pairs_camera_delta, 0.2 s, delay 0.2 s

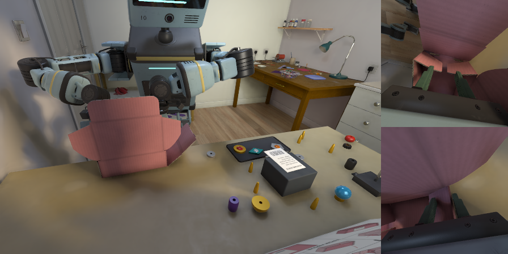R -302 96 634, 15 99 -5, -96 13 -26, 39. L -125 48 715, -10 87 47, 30 48 -82, 52. Base. Camera 476, 2 -87 -49

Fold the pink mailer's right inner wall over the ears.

R: position x=-5 y=+28 z=+13 rotation rx=+0.9 ry=-0.2 rz=+0.3 grip=-11 | L: position x=-1 y=+10 z=+8 rotation rx=+0.3 ry=+0.3 rz=-0.2 grip=-1 | base forward=+0 left=+0 turn_left=+0.0
